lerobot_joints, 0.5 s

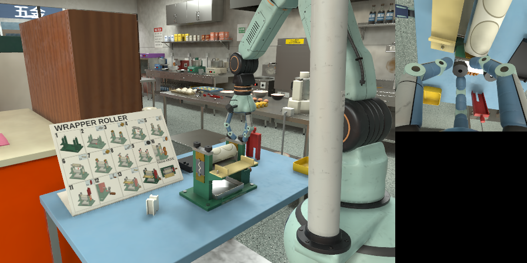R joints 12 12 121 1 42 2, 386 -85 201, 0 0 -100, 96 -27 0, 31, tips 0 -24 147, 20 12 146, -21 12 147. Torso joints 310. Base. Camera -285 672 501, 74 -61 -27, -64 -77 0
{"j1.pos": 12.2, "j2.pos": 12.5, "j3.pos": 120.7, "j4.pos": 1.3, "j5.pos": 41.9, "j6.pos": 2.2, "grip.pos": 22, "thumb_x.pos": 0.0, "thumb_y.pos": -23.9, "thumb_z.pos": 146.7, "index_x.pos": 20.4, "index_y.pos": 11.7, "index_z.pos": 146.4, "middle_x.pos": -20.7, "middle_y.pos": 11.5, "middle_z.pos": 146.7, "t1.pos": 310.4, "forward.pos": 0.0, "left.pos": 0.0, "turn_left.pos": 0.0}

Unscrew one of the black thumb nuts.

{"j1.pos": 12.2, "j2.pos": 12.4, "j3.pos": 120.7, "j4.pos": 1.3, "j5.pos": 41.9, "j6.pos": 65.5, "grip.pos": 22, "thumb_x.pos": 0.0, "thumb_y.pos": -24.2, "thumb_z.pos": 146.8, "index_x.pos": 21.1, "index_y.pos": 11.1, "index_z.pos": 146.7, "middle_x.pos": -20.8, "middle_y.pos": 11.5, "middle_z.pos": 146.7, "t1.pos": 310.4, "forward.pos": -0.1, "left.pos": 0.1, "turn_left.pos": 0.0}
